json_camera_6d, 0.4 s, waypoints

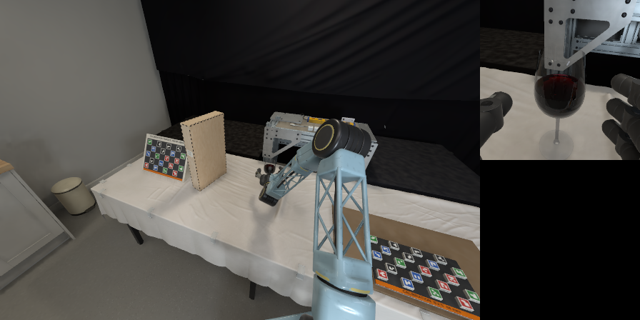R 194 77 1128, 17 -39 91, 99 9 -14, 110, tips 0 -68 176, 30 66 178, 0 66 178, -30 65 178. Base. Head -8 33. Camera 1588, 0 -83 -55
{"arm": {"position": [0.194, 0.077, 1.128], "rotation": [0.028, -0.917, -0.398, 0.986, 0.092, -0.142], "gripper": 0.110, "thumb": [0.000, -0.068, 0.176], "index": [0.030, 0.066, 0.178], "middle": [0.000, 0.066, 0.178], "ring": [-0.030, 0.065, 0.178]}, "base": [0.000, 0.000, 0.000], "head": [-0.135, 0.583]}

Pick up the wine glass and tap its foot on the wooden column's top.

{"arm": {"position": [0.204, 0.054, 1.184], "rotation": [0.028, -0.918, -0.395, 0.986, 0.090, -0.139], "gripper": 0.099, "thumb": [0.000, -0.063, 0.176], "index": [0.030, 0.059, 0.178], "middle": [0.000, 0.060, 0.178], "ring": [-0.030, 0.058, 0.178]}, "base": [0.000, 0.000, 0.000], "head": [-0.133, 0.583]}
